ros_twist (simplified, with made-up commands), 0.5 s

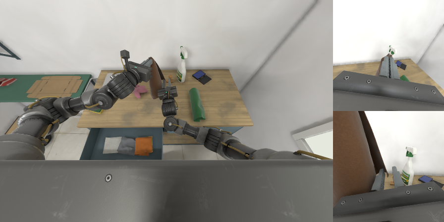R 645 -1 1065, 100 7 4, 6 -97 25, 22. L 596 82 1237, 90 -41 -14, -41 -91 0, 2. Base. Head 0 59. Camera 118 0 1571, 52 0 -86, 0 -100 0

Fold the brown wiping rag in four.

right_twist: {linear: {x: 0.010, y: 0.000, z: 0.000}, angular: {x: 0.00, y: 0.00, z: 0.00}}
right_gripper: {position: 0.000}
left_twist: {linear: {x: 0.000, y: 0.000, z: 0.000}, angular: {x: 0.00, y: 0.00, z: 0.00}}
left_gripper: {position: 0.000}
cmd_vel: {linear: {x: 0.000, y: 0.000}, angular: {z: 0.000}}
head: {pan: 0.00, tilt: 0.00}
